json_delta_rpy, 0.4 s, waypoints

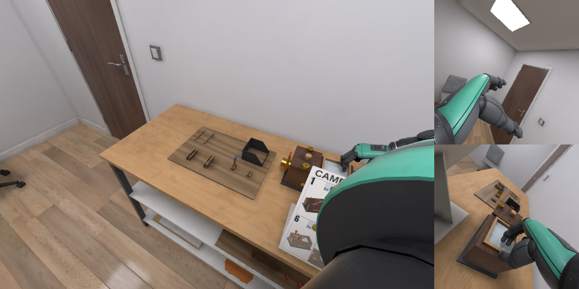R 220 -697 144, 13 8 -99, 86 49 15, 18, tips 15 30 124, 24 64 126, 7 63 125, -10 40 65, -22 39 59. L 381 459 682, 69 -71 -15, -69 -58 -44, 96, tips 15 12 123, 21 -106 124, 4 -106 125, -13 -107 122, -28 -104 102. Base. Head -30 41. Camera 76 -42 665, 65 -37 -66, -50 -87 0

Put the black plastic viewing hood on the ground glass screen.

{"right": {"position": {"x": 5.5, "y": 3.5, "z": 34.6}, "rotation": {"roll": -0.4, "pitch": -0.1, "yaw": 0.3}, "grip": 0.26, "thumb": {"thumb_x": 0.0, "thumb_y": -3.2, "thumb_z": 0.1}, "index": {"index_x": 0.0, "index_y": 3.0, "index_z": -0.5}, "middle": {"middle_x": -1.0, "middle_y": 3.9, "middle_z": 0.0}, "ring": {"ring_x": 0.0, "ring_y": 0.0, "ring_z": 0.7}, "little": {"little_x": 0.3, "little_y": 0.0, "little_z": -0.2}}, "left": {"position": {"x": -0.1, "y": 0.1, "z": 0.0}}, "head": {"pan": 0.1, "tilt": -0.1}}
